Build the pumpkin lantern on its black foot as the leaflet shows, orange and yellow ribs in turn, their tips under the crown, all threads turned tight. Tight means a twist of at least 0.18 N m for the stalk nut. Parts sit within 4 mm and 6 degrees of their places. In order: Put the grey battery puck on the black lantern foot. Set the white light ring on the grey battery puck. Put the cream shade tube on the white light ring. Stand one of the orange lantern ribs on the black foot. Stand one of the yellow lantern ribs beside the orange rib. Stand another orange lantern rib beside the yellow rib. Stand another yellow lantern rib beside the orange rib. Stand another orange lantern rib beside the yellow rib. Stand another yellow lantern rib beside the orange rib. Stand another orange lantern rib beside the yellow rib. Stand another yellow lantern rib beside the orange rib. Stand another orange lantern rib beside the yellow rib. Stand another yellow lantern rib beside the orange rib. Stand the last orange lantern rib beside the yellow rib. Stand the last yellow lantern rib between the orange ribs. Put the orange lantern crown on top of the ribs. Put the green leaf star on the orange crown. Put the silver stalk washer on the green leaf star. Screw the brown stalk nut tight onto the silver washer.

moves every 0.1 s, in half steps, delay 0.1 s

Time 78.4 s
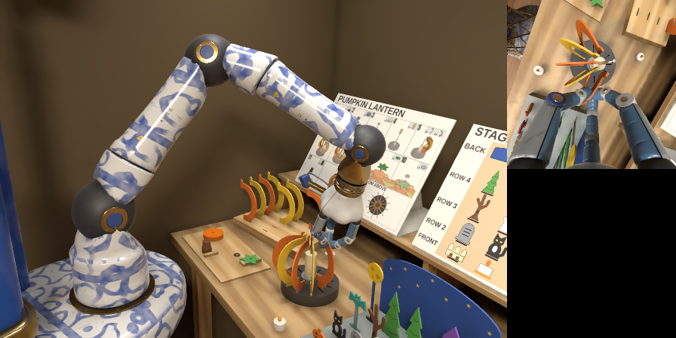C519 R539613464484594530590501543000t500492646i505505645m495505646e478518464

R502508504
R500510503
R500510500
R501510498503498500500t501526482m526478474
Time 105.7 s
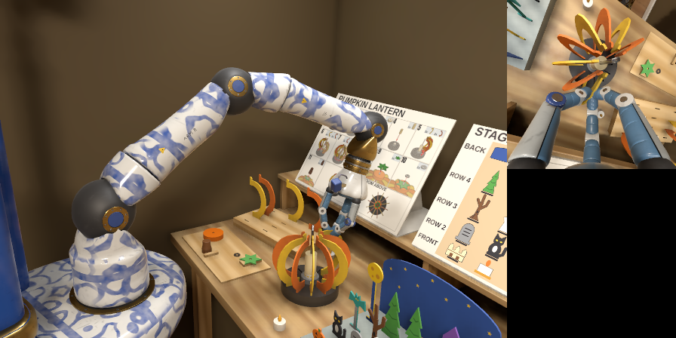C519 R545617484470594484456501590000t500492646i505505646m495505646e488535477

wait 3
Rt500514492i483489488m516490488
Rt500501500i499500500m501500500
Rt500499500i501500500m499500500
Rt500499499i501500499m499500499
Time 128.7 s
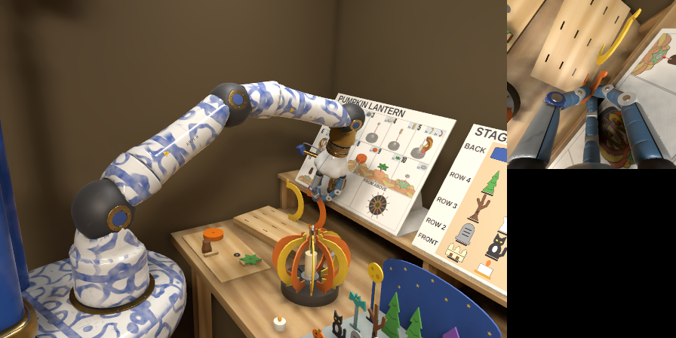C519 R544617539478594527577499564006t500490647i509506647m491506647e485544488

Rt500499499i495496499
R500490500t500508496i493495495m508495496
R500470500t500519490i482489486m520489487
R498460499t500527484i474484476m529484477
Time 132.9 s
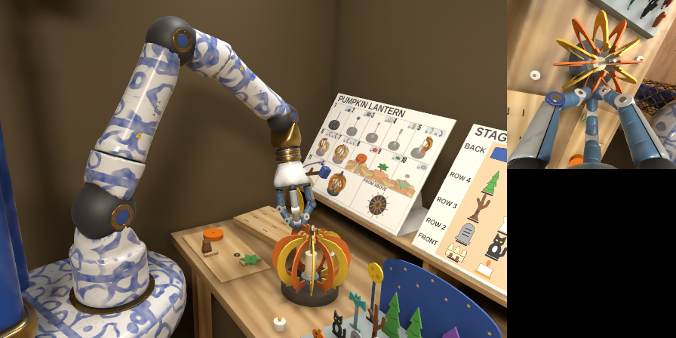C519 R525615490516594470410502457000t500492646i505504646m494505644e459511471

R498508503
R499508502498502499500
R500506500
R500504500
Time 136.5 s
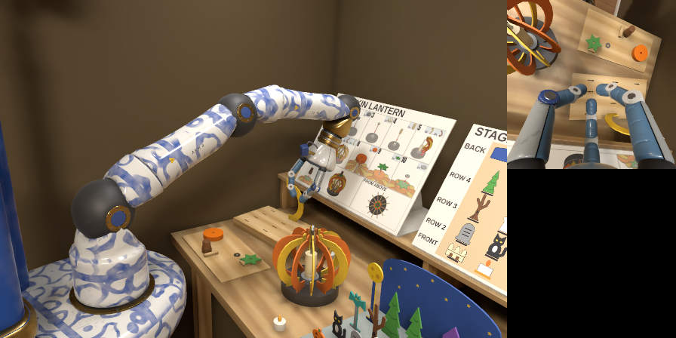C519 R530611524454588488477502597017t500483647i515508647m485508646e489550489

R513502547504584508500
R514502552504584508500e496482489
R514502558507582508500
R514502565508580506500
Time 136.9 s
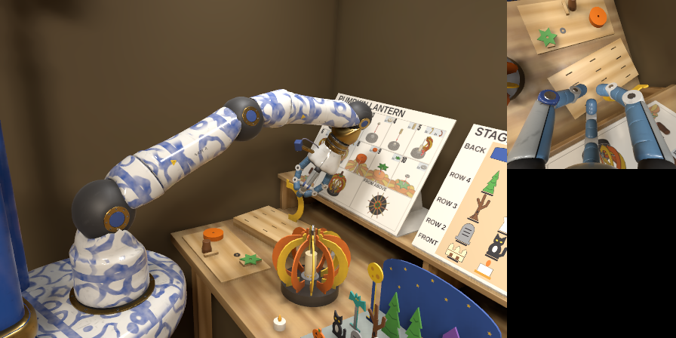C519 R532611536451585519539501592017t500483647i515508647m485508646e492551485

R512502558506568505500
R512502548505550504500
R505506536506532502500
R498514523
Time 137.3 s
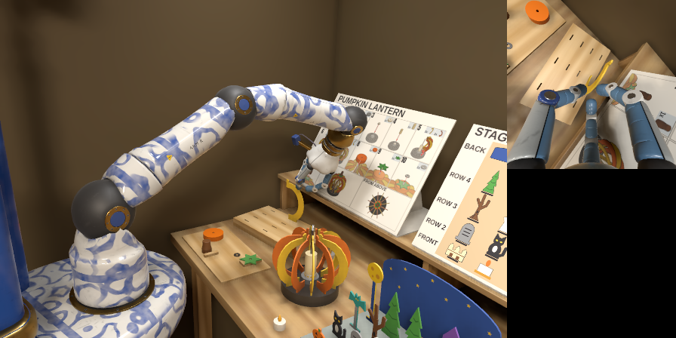C519 R534612549461582542574501567017t500483647i515508647m485508646e488545486

R494512511501504498500
R498506503
hold
hold
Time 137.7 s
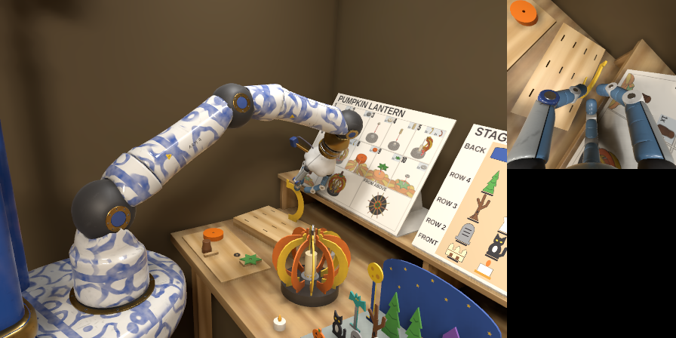C519 R534614551463582544577500564017t500483647i515508647m485508646e487544487

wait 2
R496510505
R493520510t500503500i498499500m502499500
R490522513501500498500t500506500i496498500m504498500
R490518510i496498500
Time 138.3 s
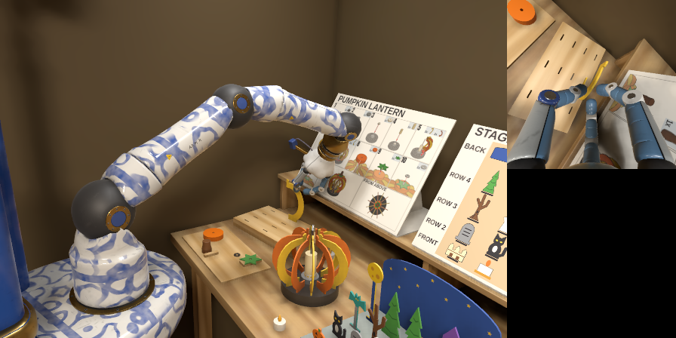C519 R533616552463582544577500564017t500484647i514508647m486508646e487545487

Rt500506500i495497500m504498500
Rt500506500i495497500m504498500
Rt500501500i499499500m504497500
R500500500m505497500
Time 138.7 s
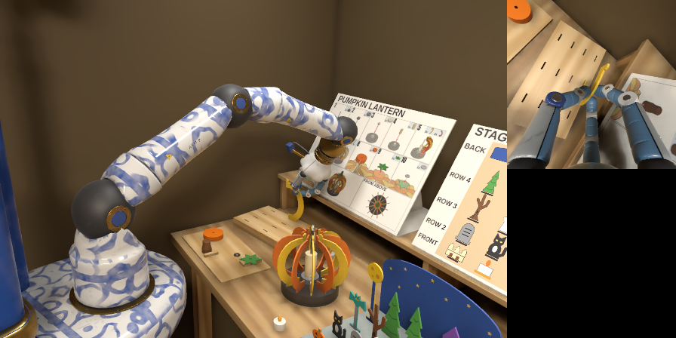C519 R532618553463582545577499564007t500490648i510506647m490507647e486545488

Rm505496499
R500498500t500508496i492495496m506496496
R500480500t500519490i479488487m517489487
R500462500t500527483i471482476m527483476
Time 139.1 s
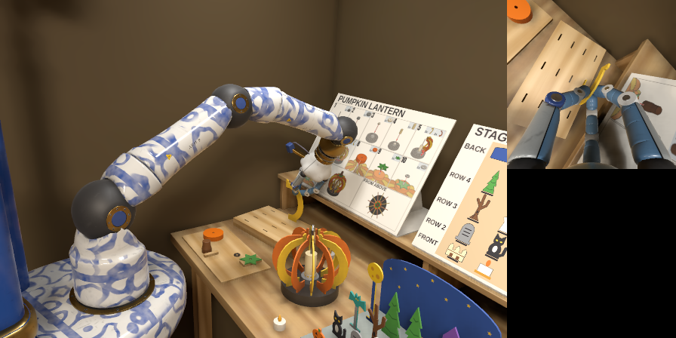C519 R532618553464582545577499564003t500490647i509506647m493505647e486545488

R498464496500498500500t500528480i471481473m528481473
R498472489499492502500m529482473
R493480470499478502500t500527482i471481473
R485488446498460499500
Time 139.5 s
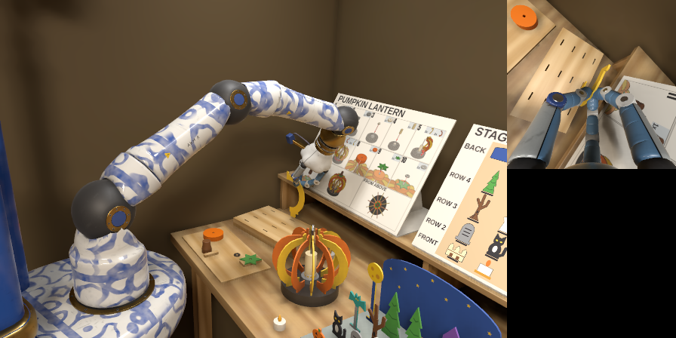C519 R531611552462582544575500566000t500492646i506505646m495505645e486543487

R477490423498442499500m528481473
R472490410497426500500
R472492410499418502500e506512502
R474492414499416502500
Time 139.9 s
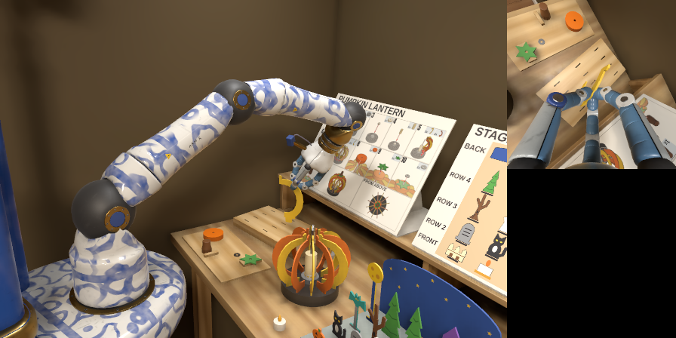C519 R527609537449583525543499590000t500493646i505505646m495505645e488542484

R474494424497416500500
R475494429497416500500
R478496439497416500500
R482496444497414500500
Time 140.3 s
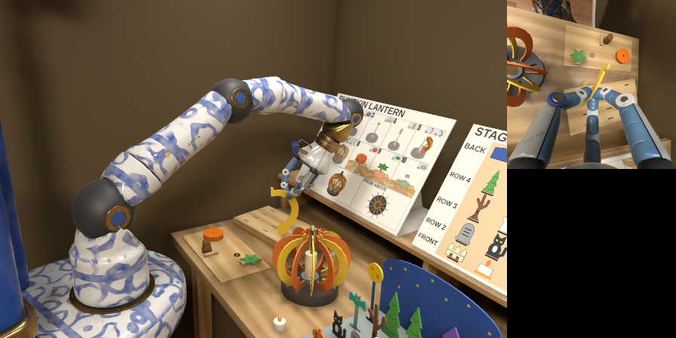C519 R521608518445583491482499598000t500493646i505505646m495505645e486541485

R484498451496414499500
R486498455496416499500
R489500462497416500500
R489502464497416500500e439454502
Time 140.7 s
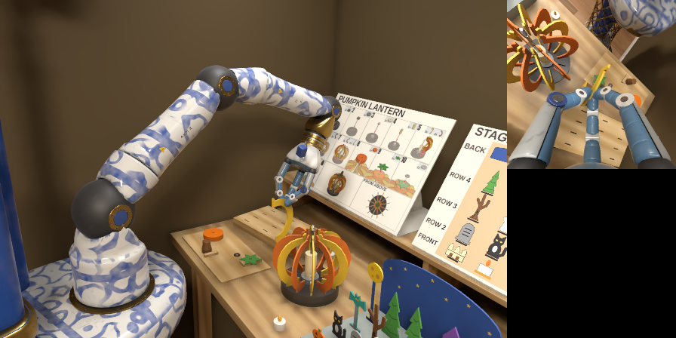C519 R518607506462583459427500569000t500493646i505505646m495505645e477534487

R491502466498414499500
R492502467498416499500
R494504468498416499500
R494506471498416499500
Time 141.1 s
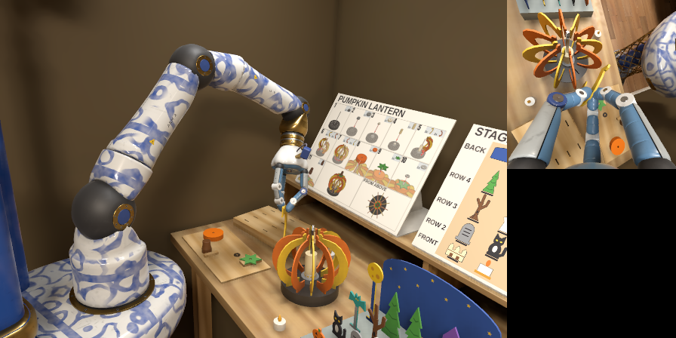C519 R518608498493583444401501513000t500493646i505505646m495505645e465523485

R494506471500416497500
R495506469500416497500
R495508469498418499500t500527481
R496510472500424500500
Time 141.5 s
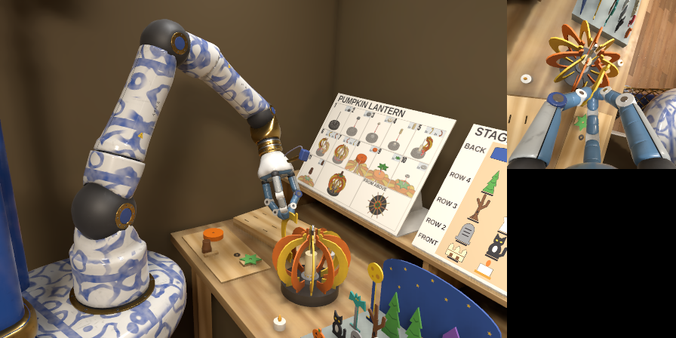C519 R518609491528582450412502453000t500493646i505505646m495505645e454511475

R495508476500442500500
R496508482500462500500
R499514492500480500500
R500520497
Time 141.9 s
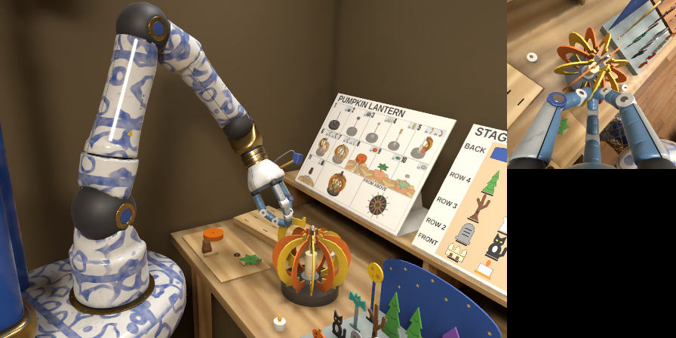C519 R518611486547582467441501419000t500493646i505505646m495505645e447505464

R500514500
hold
hold
hold
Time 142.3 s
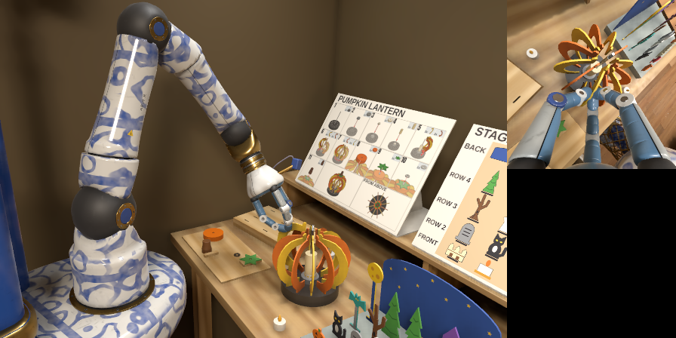C519 R518614486548582469443502418000t500493646i505505646m495505645e448505465

hold
R503500500
R506504499
R504508501
R502508501
R500508500501498498500
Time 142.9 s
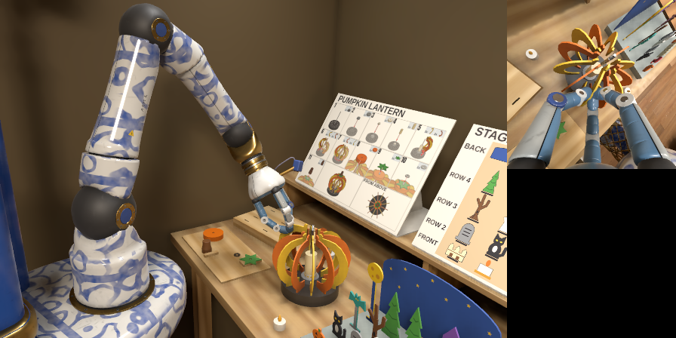C519 R518615486548582468443501418000t500493646i505505646m495505645e448505466

R500510500
R497510500501500498500
R494510501501498496500
R496508499
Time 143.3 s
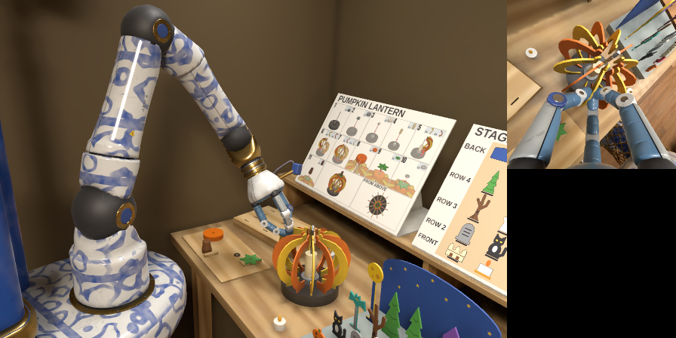C519 R518617486549581469444503417000t500493646i506505646m496505645e449506467

R496506499500498497500
R498504499
hold
hold
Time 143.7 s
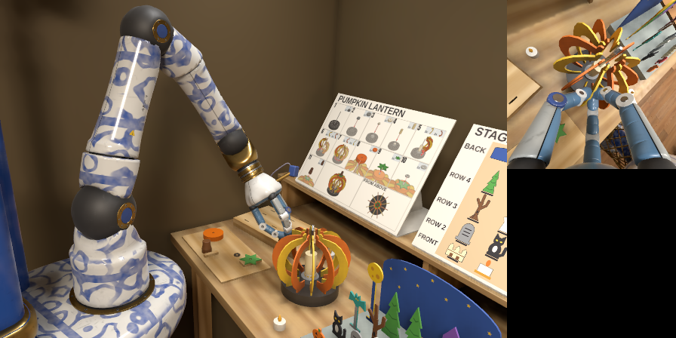C519 R518619486551580470445504417000t500493646i505505646m496505645e448506468

R500500500t500521487i477485481m522485481
Rt500507496i491494495m508494495
Rt500499500i501500500m499500500
Rt500499500i501500500m499501500
Rt500499499i501501499m499501499
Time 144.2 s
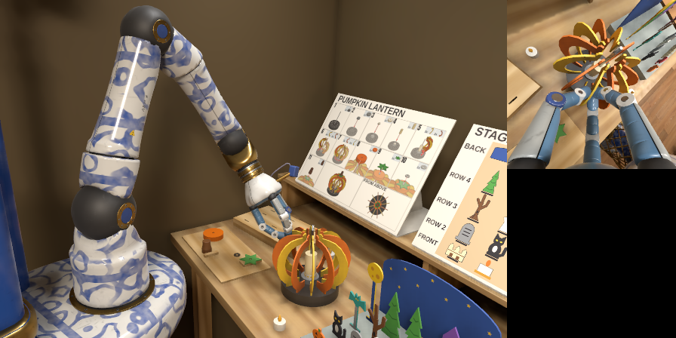C519 R518619486551580470445504417002t500490647i507506646m494506646e448506468

Rt500499499i501501499m499501499
Rt500495499i504502500m496502500
Rt500494500i505502501m494502501
Ri505501501
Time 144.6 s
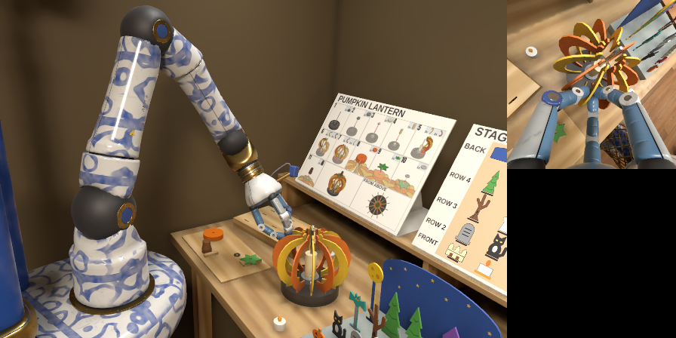C519 R518619486551580470445504417009t500486646i510508646m491508646e448506468

Rm496500500
R499498502i502500500m498500500
R491484506
R482472511t500498500i503501500m497501501
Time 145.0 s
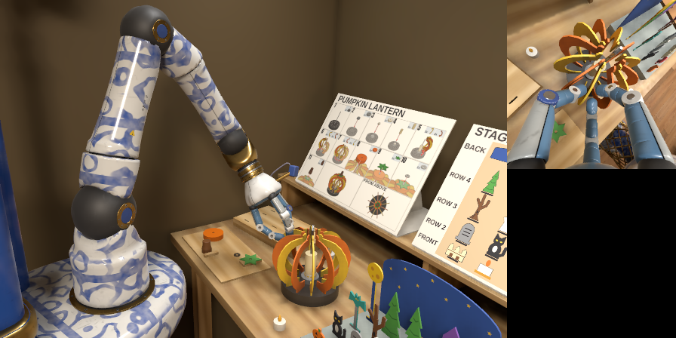C519 R517618487551580470445504417016t500483647i514508647m487508646e448506468

R479478515502502501500t500492500i508504500m492504500
R479492522502504504500t500487500i512507500m487507500
R469508539504512508500t500484500i515508500m485509500
R454522556508520513500t500483500i516509500m484509500
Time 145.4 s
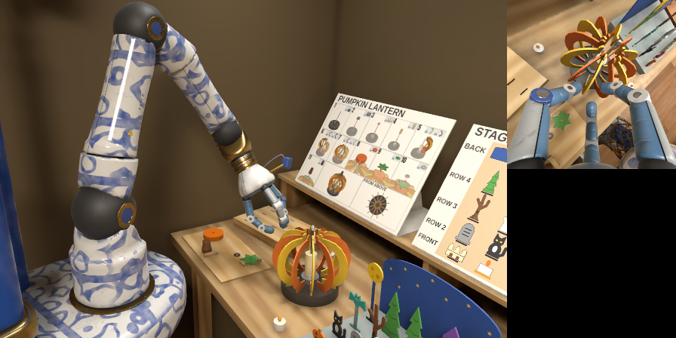C519 R512615491549582470443504418037t500473647i523513646m477513646e446505465

R442534574514528518500t500487500i512507500m488507500e507522545
R435540584519536521500e510526550
R429542589525544523500
R429544589528550523500
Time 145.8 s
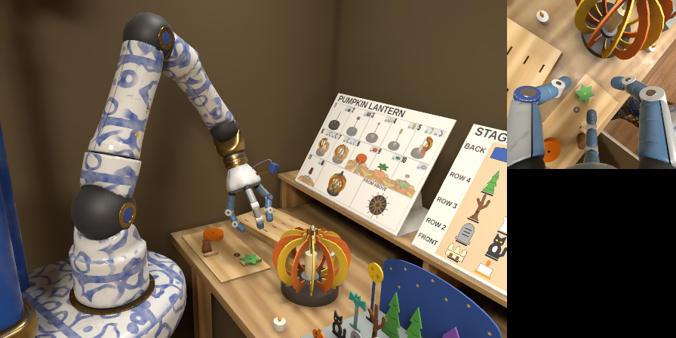C519 R498623507530591470425503434068t500457647i536521647m464521646e447509474

R429544589533556522500
R427544588536560519500
R427542585536560515500
R431540580533554509500
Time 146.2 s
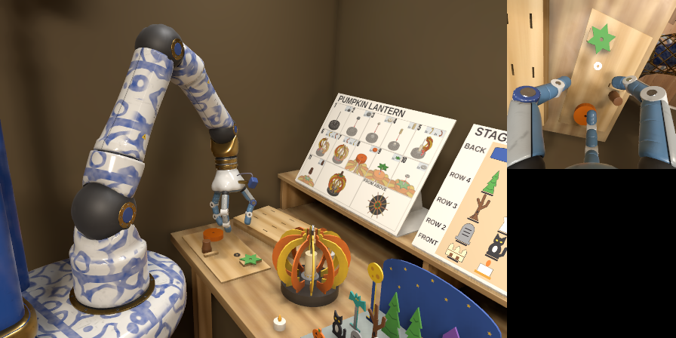C519 R481632527507599485404502472069t500457647i537521647m463522646e451515482

R444532563525540506500
R459526545516524505500
R477522525510512503500
R490522510
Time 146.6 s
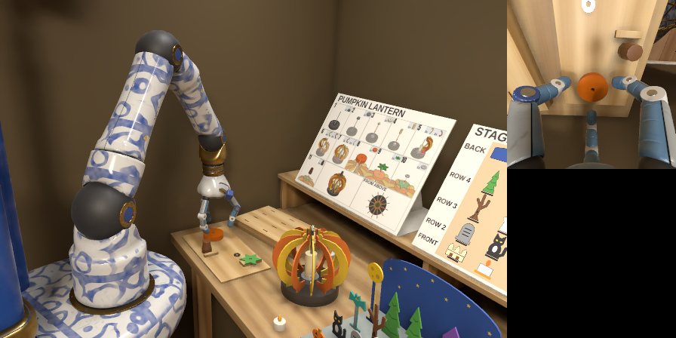C519 R470639540500600499400500498069t500457647i537521647m463522646e449518487

hold
hold
R501500498
hold
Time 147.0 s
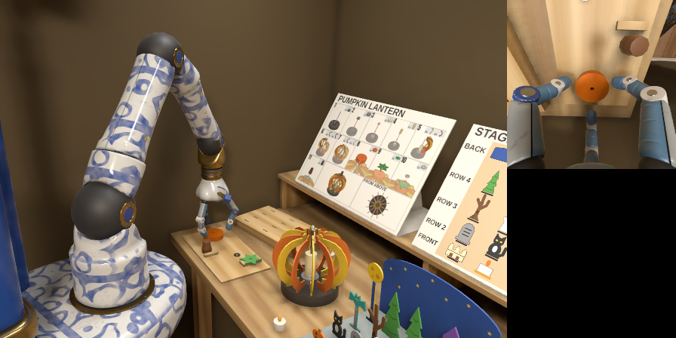C519 R469642540500600501400500499069t500457647i537521647m463522646e450519488

hold
hold
R500510500
R500520500500502500500e498510513
R500522500e496510515
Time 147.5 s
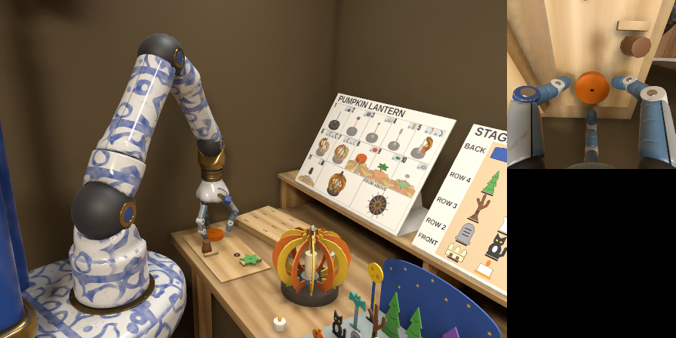C519 R469643540500600501400500499069t500457647i537521647m463522646e450519489

R498520499t500503500i498499500m502499500
Rt500505500i496497500m504497500
R500504500t500505500
Rt500505500i496497500m504498500
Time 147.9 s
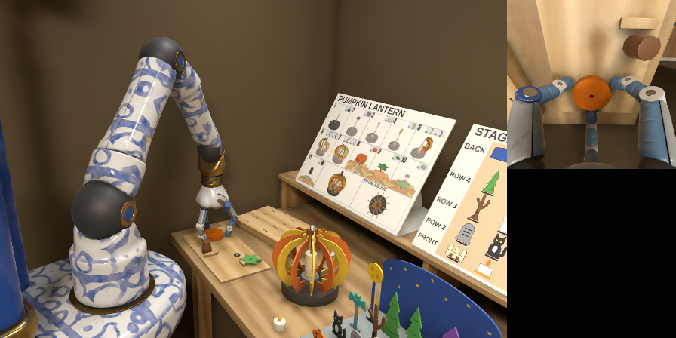C519 R469647540500600501400500499063t500461647i534520647m465520646e450521491

Rt500505500i496498500m504498500
Rt500505500i496498500m504498500
Rt500501500i499500500m501499500
Rt500510497i487492496m513492496
Rt500521492i474485489m526485489
Rt500529487i465480481m534480481
